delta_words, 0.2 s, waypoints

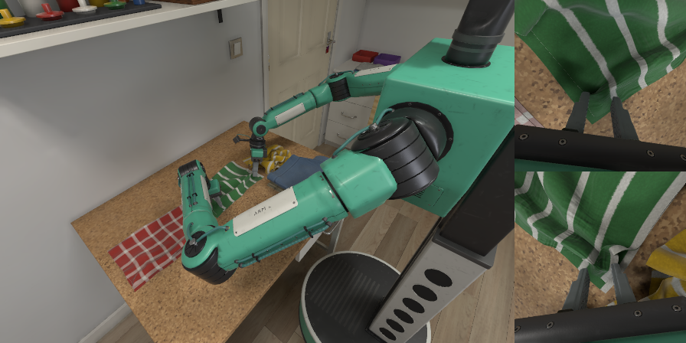R -44 746 848, -12 95 -27, -8 26 96, 30. L -201 749 660, 21 97 15, 96 -23 16, 30. Base. Camera 1555, -3 66 75, 100 4 0

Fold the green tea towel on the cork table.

R right 2 up 17 away 1 tipaway 2 ccw 1 tipleft 2 open 5 L up 16 near 1 tipaway 2 cw 2 tipleft 1 open 5 B500500500
